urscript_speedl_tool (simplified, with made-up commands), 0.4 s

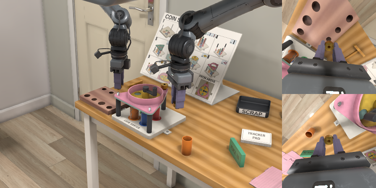R 139 637 1226, 0 100 0, -31 0 95, 28. L -82 709 1525, -1 100 0, 22 0 98, 28. Base. Camera 770, 1 44 90, 100 -2 0

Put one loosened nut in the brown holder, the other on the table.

right: speedl(in_tool([-0.059, -0.032, 0.078, 0.00, 0.00, 0.71]), a=5)
right: rq_move(255)
left: speedl(in_tool([0.001, 0.000, 0.049, 0.00, 0.00, 0.10]), a=5)
left: rq_move(255)
set_base([0.000, 0.000, 0.000])
